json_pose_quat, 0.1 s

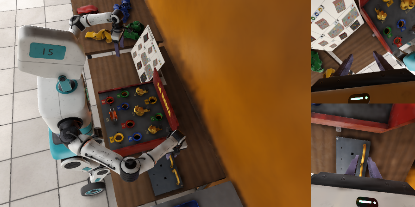R 539 -348 108, -1 0 -100, 100 -1 -1, 36. L 400 370 329, 0 0 -100, -50 -87 0, 80. Base. Camera 228 -768 1400, 21 52 -83, 95 -30 6
{"right": {"position": [0.539, -0.348, 0.108], "rotation": [0.004, -0.710, -0.705, 0.003], "gripper": 0.036}, "left": {"position": [0.400, 0.370, 0.329], "rotation": [0.002, -0.966, 0.259, 0.001], "gripper": 0.080}, "base": [0.000, 0.000, 0.000]}

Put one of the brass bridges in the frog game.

{"right": {"position": [0.539, -0.346, 0.101], "rotation": [0.000, -0.709, -0.705, 0.001]}, "left": {"position": [0.400, 0.371, 0.328]}}
